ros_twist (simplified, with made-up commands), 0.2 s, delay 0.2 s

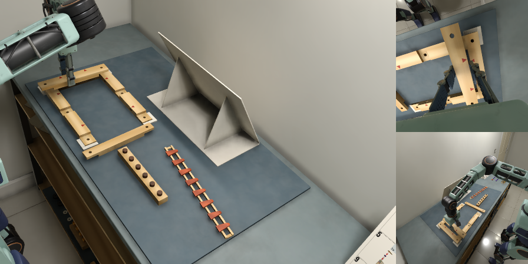R 444 343 81, 1 1 -100, 3 100 1, 39. Base. Camera 11 -841 974, 50 54 -68, 79 -61 10

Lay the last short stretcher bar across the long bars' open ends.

twist: {linear: {x: 0.020, y: -0.256, z: 0.000}, angular: {x: 0.00, y: 0.00, z: 0.00}}
gripper: {position: 0.030}
cmd_vel: {linear: {x: 0.000, y: 0.000}, angular: {z: 0.00}}
